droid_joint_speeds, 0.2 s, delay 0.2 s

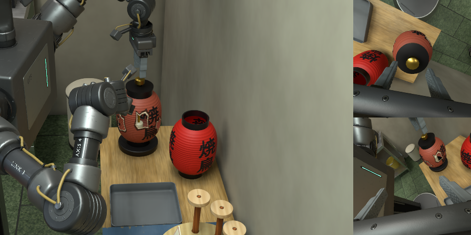R joints 82 42 -39 133 -65 34 -56, 345 -84 357, -23 81 -54, 93 2 -37, 110. L joints -42 147 73 129 -73 37 -152, 392 211 299, 0 0 -100, -39 92 0, 60. Torso joints 681. Camera 605 -1321 1137, -5 84 -55, 99 10 6

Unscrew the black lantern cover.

[0.00, 0.00, 0.00, 0.01, 0.00, 0.00, 0.01, 0.00, -0.16, -0.01, -0.09, 0.14, 0.11, -0.26, 0.11, 0.46, 0.000]
